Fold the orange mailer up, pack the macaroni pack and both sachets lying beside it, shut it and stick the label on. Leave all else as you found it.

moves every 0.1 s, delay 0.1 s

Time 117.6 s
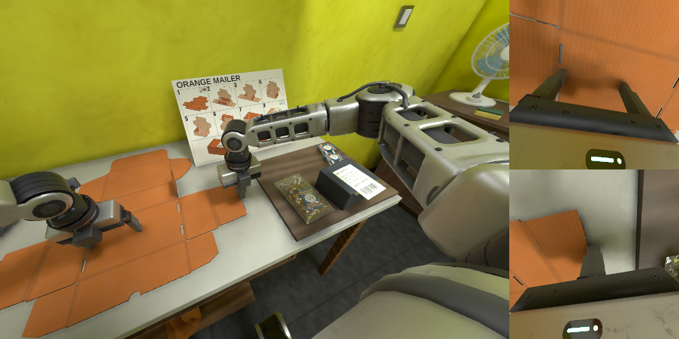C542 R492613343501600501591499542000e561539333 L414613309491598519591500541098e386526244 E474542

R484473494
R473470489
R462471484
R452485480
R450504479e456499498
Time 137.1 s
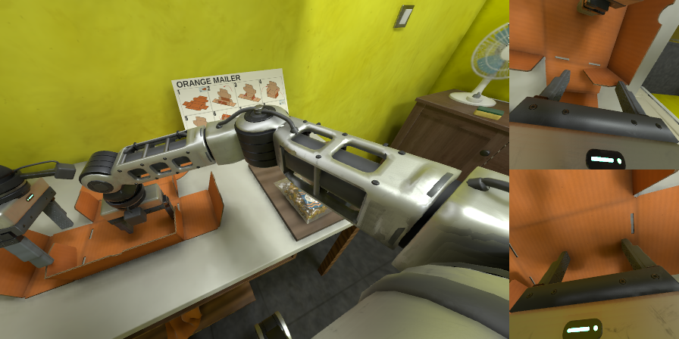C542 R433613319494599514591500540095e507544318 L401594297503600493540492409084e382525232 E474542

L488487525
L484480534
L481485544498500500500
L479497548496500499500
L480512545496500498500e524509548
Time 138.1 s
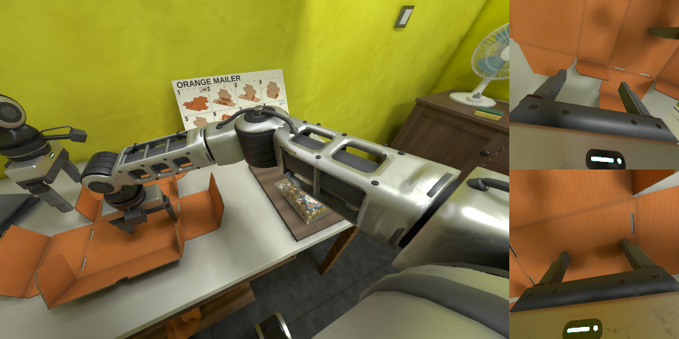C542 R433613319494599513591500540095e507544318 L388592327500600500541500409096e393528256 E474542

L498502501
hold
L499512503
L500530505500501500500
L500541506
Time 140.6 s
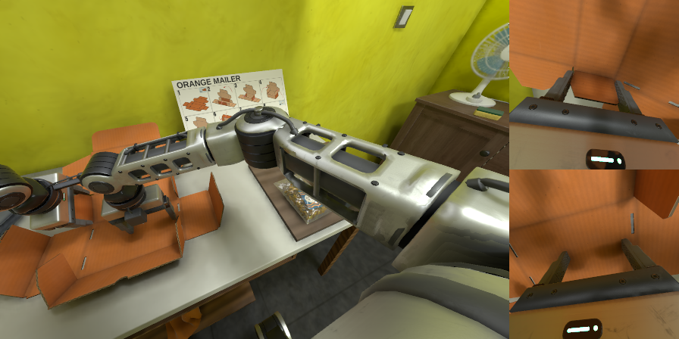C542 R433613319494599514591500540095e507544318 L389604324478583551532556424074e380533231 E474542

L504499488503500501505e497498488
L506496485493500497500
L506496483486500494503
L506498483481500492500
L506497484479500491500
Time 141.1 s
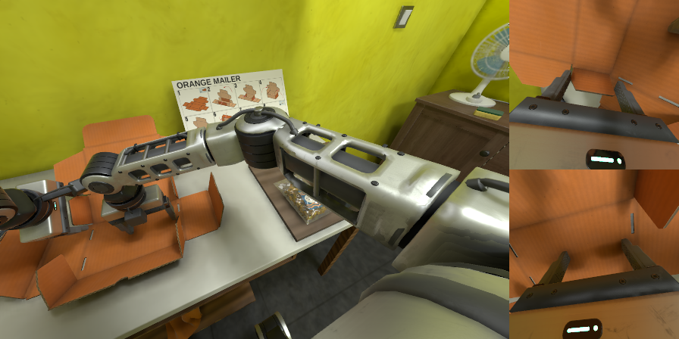C542 R433613319494599513591500541095e507544318 L391600319478583551533556424084e380530227 E474542

L507497483478500491500
L507497483478500491500
L507497483479500491500
L507497483479500491500
L506497482478500491500
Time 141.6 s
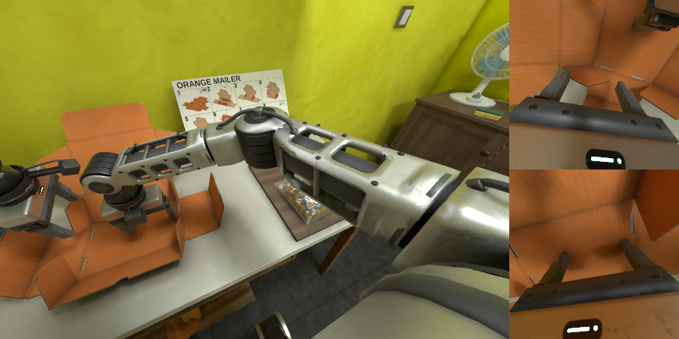C542 R433613319494599513591500541095e507544318 L394595312491597521538523410084e382525233 E474542

L507497482478500491500e508496518
L507498482479500491500e508497517
L507499483482500492500
L506501484485500494500
L506504485489500495500
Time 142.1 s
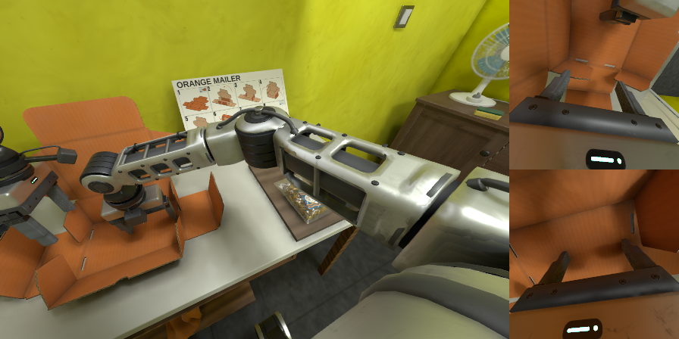C542 R433613319494599513591500541095e507544318 L398591303506599486539484409083e386523241 E474542

L504506487493500497509
L503508490
L502510494497500499500
L500509496
hold
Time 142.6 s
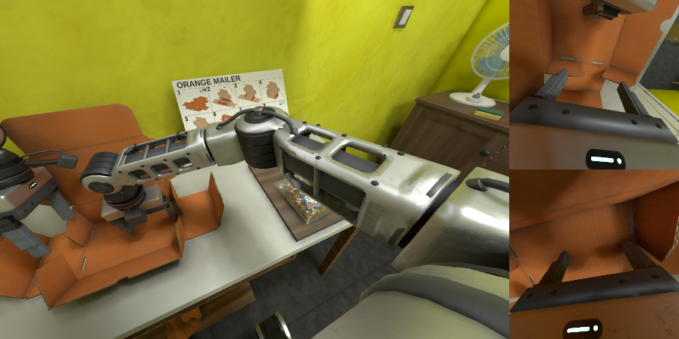C542 R433613319494599514591500541095e507544318 L400592299509598480539478410092e385524241 E474542

hold
L500508497
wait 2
R502494498502494498500
R504476497506488496500e499480502
R505466494508484495500e499471502
R507469490508483494460
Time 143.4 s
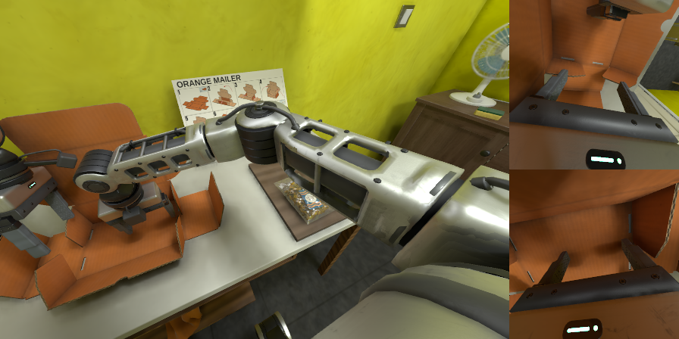C542 R434608318495598517588496548096e507540318 L400591299509598480539479410092e385523240 E474542

R508479487509483494460
R508486484509484495460
R509491483508484495470
R509492483508484494500
R509492483509484494500
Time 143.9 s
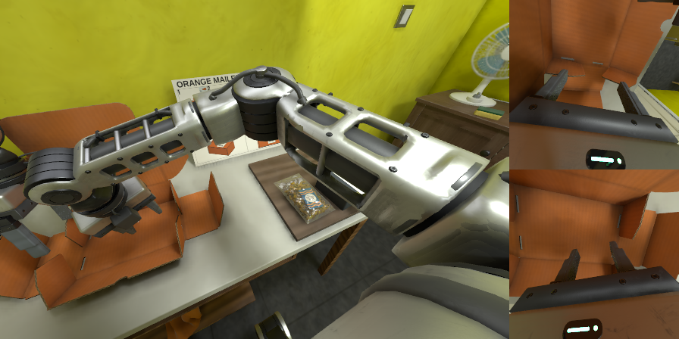C542 R440596310497594533566477572056e506528317 L400591299509598480539478410092e385523240 E474542

R510491482509483494500
R510492482508483494500
R509492483508484495500
R509493483508484495500
R509495484509484494500e493487491
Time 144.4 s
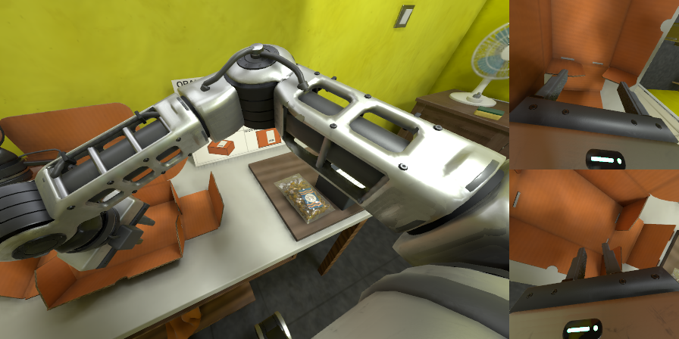C542 R445592300494588547539459583029e504522315 L400591299509598480539478410092e385523240 E474542

R508497485509484494500e493486490
R508499486508484494500
R509502484508484495500
R509505483509484495500
R509509483509483494500
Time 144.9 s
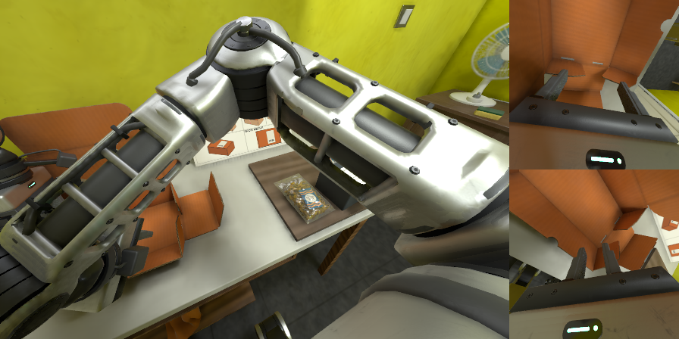C542 R449590293487581557511445582029e501517310 L400591299509598480539478410092e385523240 E474542

R509513485508483494500
R508515487508484495500e490511493
R506516490508484495500e491516495
R500518502507486495500e497522503
R493521516506488496500e505526512
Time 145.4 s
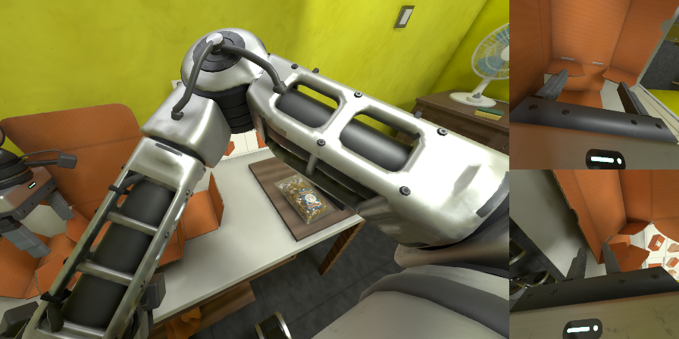C542 R454597285476573564482432571029e496521306 L400591299509598480539478410092e385524240 E474542

R490522524503493498500e509527514
R490521523e510526513
R492513518500500500500e509518511
R495505512e508511509
R497501506
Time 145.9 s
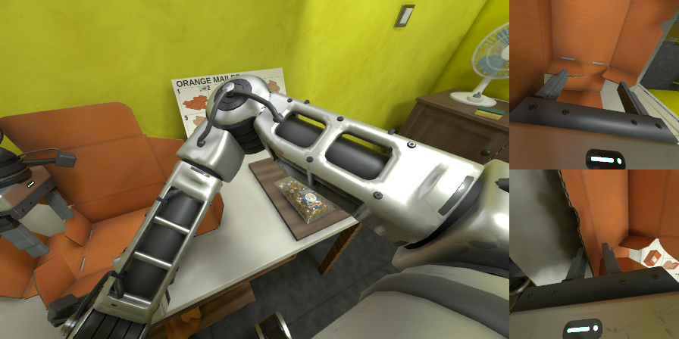C542 R450606294472571565471429565029e500533312 L400591299509598480539478410092e385523240 E474542

hold
hold
R500500500500500500470
hold
hold
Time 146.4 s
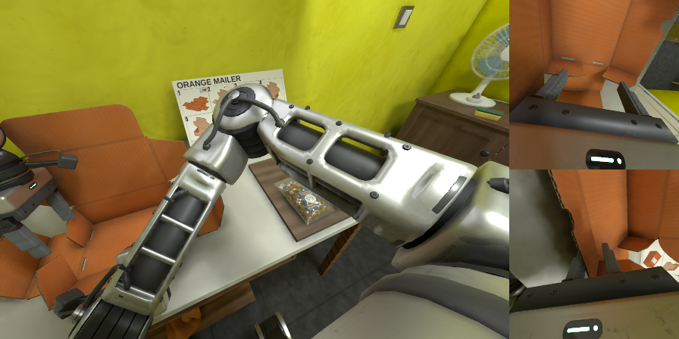C542 R449607296471571565471429565009e501535313 L400592299509598480539479410092e385524240 E474542

hold
R499500501499500499500
R498499502493500497500
R498498504487500494500
R498497505484500493500
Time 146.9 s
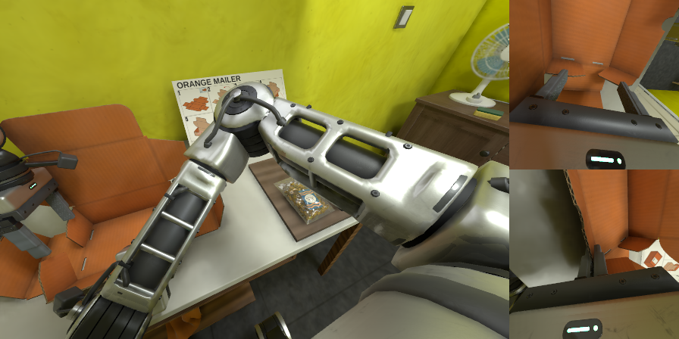C542 R449607296474576560469435569002e504534316 L400592299509598480539479410092e385524240 E474542

R497497506484500493500
R497498505484500493500
R497498506484500493500
R497499506484501493500
R497499506484501493500
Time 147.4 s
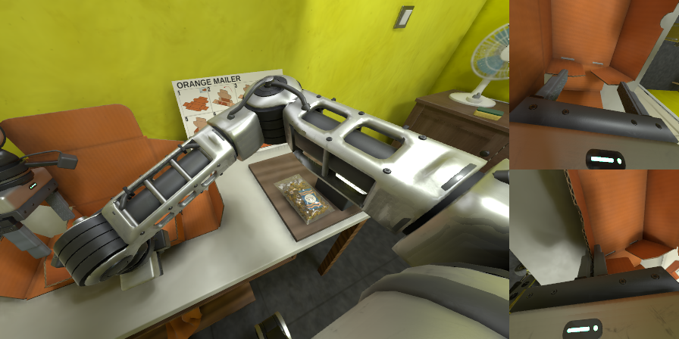C542 R448605299485593534462463585002e512534322 L400592299509598480539479410092e385524240 E474542

R497500506484500493500
R497500506484500493500 L500509497497500499500
R497500506484500493500 L500512498503500502500
R497501506485501493500 L499515499509500504489
R497501504490501495500 L498517501511500505500
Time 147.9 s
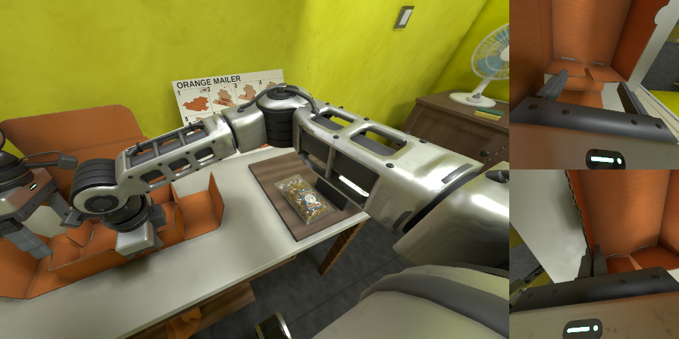C542 R447604302498600505459495591002e515539324 L400593299506599486540485409091e383524236 E474542

R498501502 L498517502509500504500
L499514501504500502500
hold
L499513499499500499500
R499501501501500500500 L499513499499500499491
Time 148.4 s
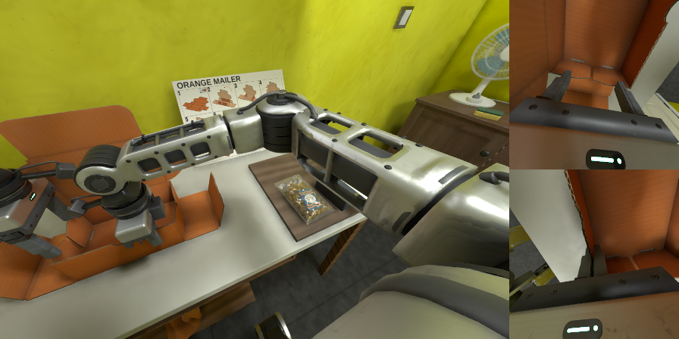C542 R447604302501600498460502591002e515540324 L399595300499600499540500408081e382524233 E474542

hold
hold
hold
R499501500501500500523
hold
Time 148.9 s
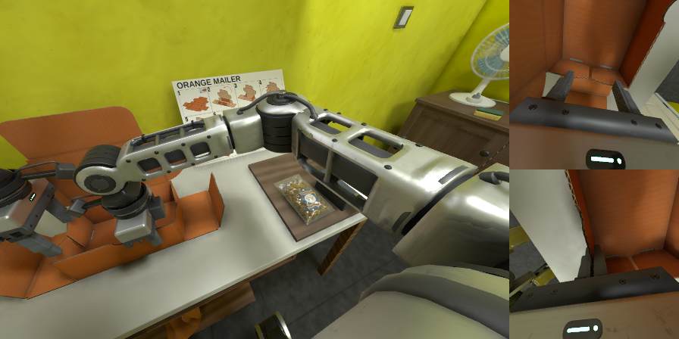C542 R446604302501600498460502592002e515540324 L400595300500600499540499408072e382524233 E474542

R499501501
hold
R499497502
R500478501e502485502
R502459502e504475503 Le501501502
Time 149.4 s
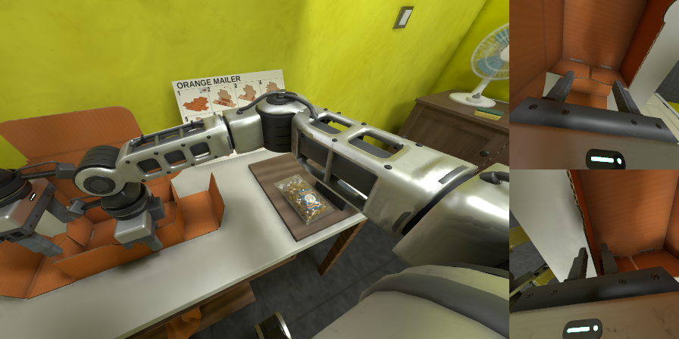C542 R446604302500600499460501592025e514540324 L400595300500600499540499408071e382524233 E474542

R507462506499506500500e510477505
R513477511499513500500e517487508
R518490514500517499500
R520496515500519499500
R520499516500520499500
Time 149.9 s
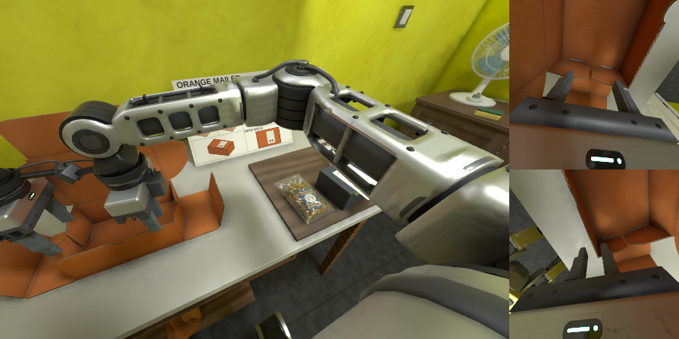C542 R453588307500600499478501598025e523530328 L400594300500600499540499408071e382523233 E474542

R520499517500520500500
R520500517500519500500
R520500517500519500500
R519500517500520499500
R518500518500520499500e521496504
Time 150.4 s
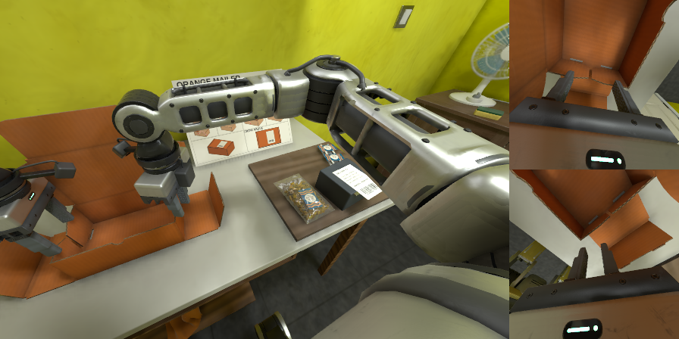C542 R464587315499600499514501599025e536530332 L400594300500600499540499408071e382523233 E474542

R518501519500520499500e520495503
R518501520499520500475
R518501520499519500500
R517502521500519499500
R516503522500520499500
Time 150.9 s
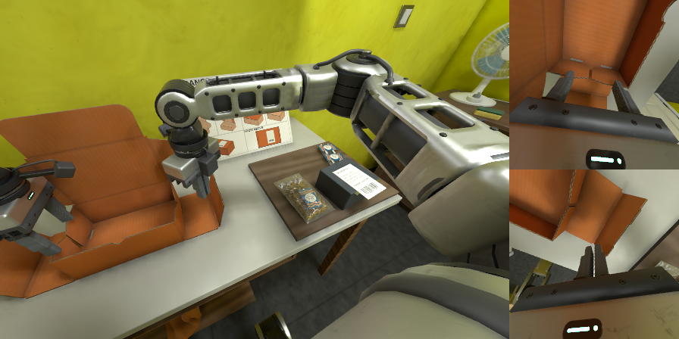C542 R473587324499600499546501589000e545528333 L400594300500600499540499408071e382523233 E474542

R516503522500520499500
R516504521500520500500
R514506520500519500500
R511516518500519499500
R508529515500519499500
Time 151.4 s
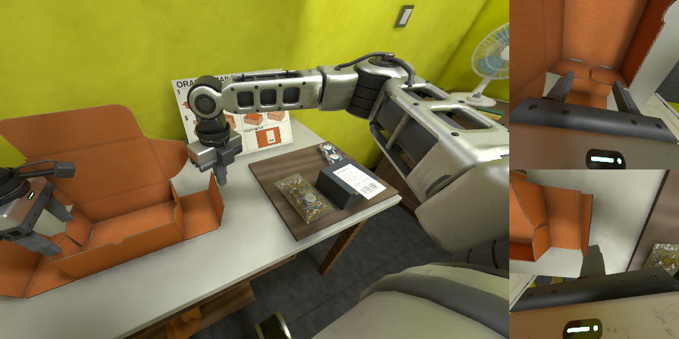C542 R483589336499600500577501564000e555530334 L400594300500600499540499408071e382523233 E474542

R504543510500519500500e500517501
R501548505501518500500e498519500
R499533502501511500500e498514500
Re499506500
hold
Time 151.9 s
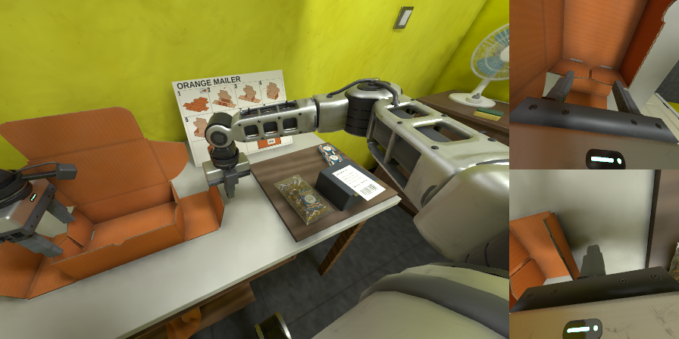C542 R485608339500600500592500540000e555538334 L400595300500600499540499408071e382523233 E474542

R499500501
hold
hold
R498501502
R498502502
hold
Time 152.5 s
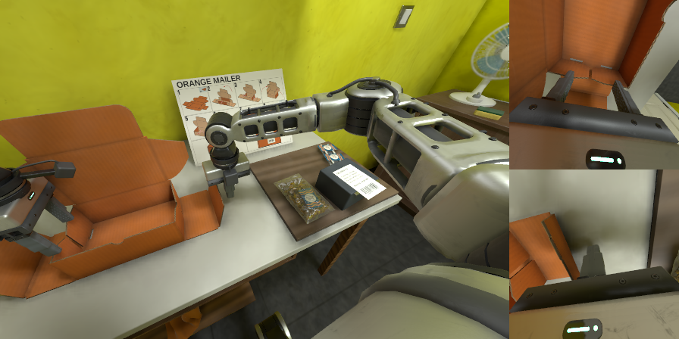C542 R485607339500600501592500540000e555538334 L400594300500600499540499408071e382523233 E474542

hold
hold
R487514496
R475524491
R473520489
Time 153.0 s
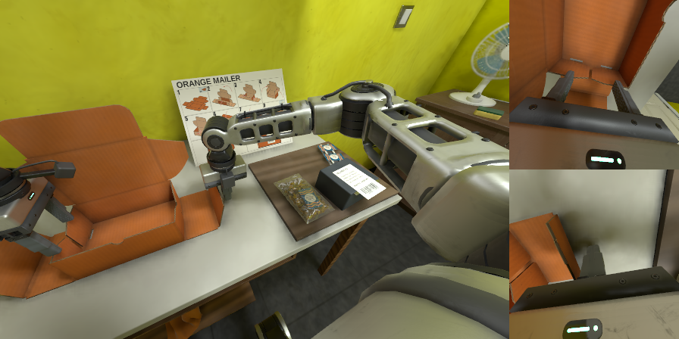C542 R481611338500600500591500540000e553539334 L399594300500600499540499408071e382523233 E474542

R478508492
R485501495
R491499497
R494492499e496494500
R493484498e497489500
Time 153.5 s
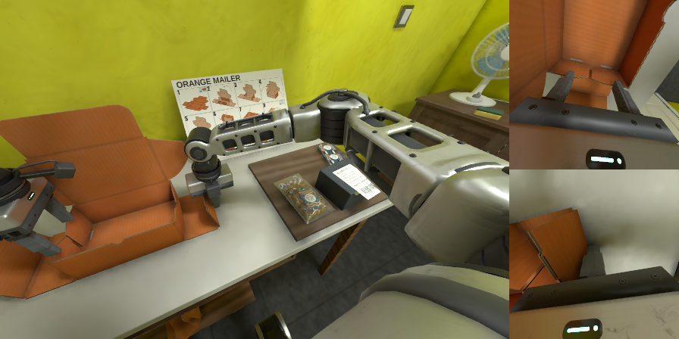C542 R474613335501600501592499540000e543542333 L399594300500600499540499408071e382523233 E474542

R488474496499500501500e494485500 L499512500e500505502
R483467493
R474467489
R467472486
R463485484
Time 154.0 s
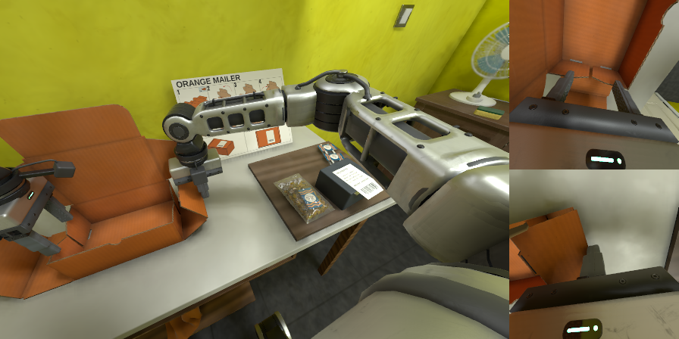C542 R467598332501600501592498540000e539535333 L399594300500600499540499408071e382523233 E474542

R461496484
R474502490
hold
R499501500
hold
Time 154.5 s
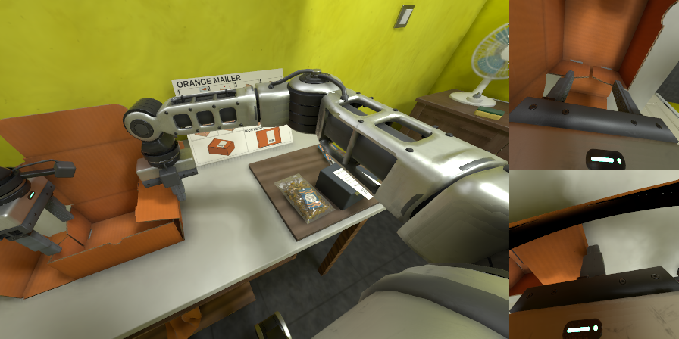C542 R456595327500600500592500540000e527534329 L399594300500600499540500408071e382523233 E474542

R501502501499500501500
R512507507497500507500
R525511513494500514500e552509513
R536511518493500517500
R538505517492500518500
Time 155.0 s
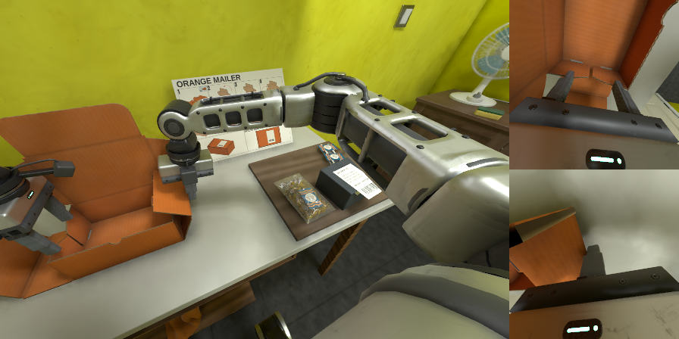C542 R463598330486599495591515539000e538536332 L399593300500600499540500408071e382522233 E474542

R527490512492500518500
R512479506492500518540
R494483499492500518540
R482494494492500517540
R472500489493500515519
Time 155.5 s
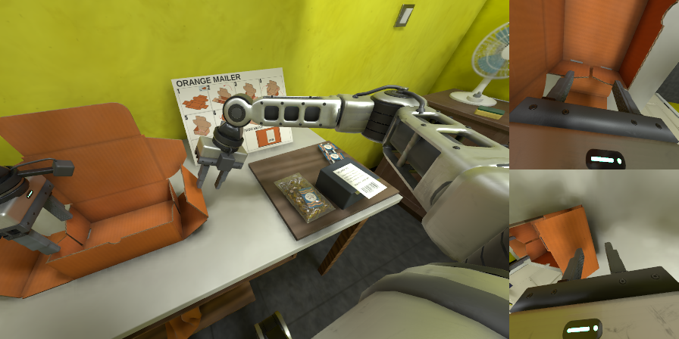C542 R470592333455587481580549535049e566542332 L399593300500600500540500408071e382523233 E474542

R467502488495500513500e489512500
R465503488500500508500
R465504490506500503500
R466506492511500497500
R470507494514501491500
